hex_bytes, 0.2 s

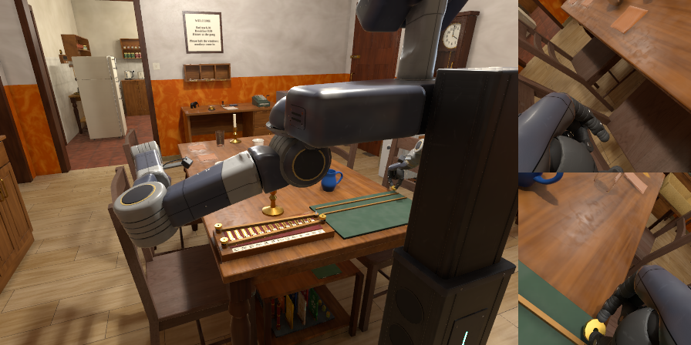R 627 565 1265, 0 100 0, -41 0 91, 4, tips 15 32 124, 16 58 124, 7 44 68, -10 40 60, -21 40 54. L -308 443 858, 1 100 0, 19 0 -98, 18, tips 15 -24 124, 15 -70 125, 6 -43 74, -10 -40 66, -21 -39 60. Base. Camera 1375, -1 36 93, 100 1 0

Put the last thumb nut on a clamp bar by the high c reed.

8777F16A9800800800FFF80780E7F88008008008018017EB80180A7EE7FD8037EE800800800800800800CFF800800800800800800800800800800800800800800800800800800
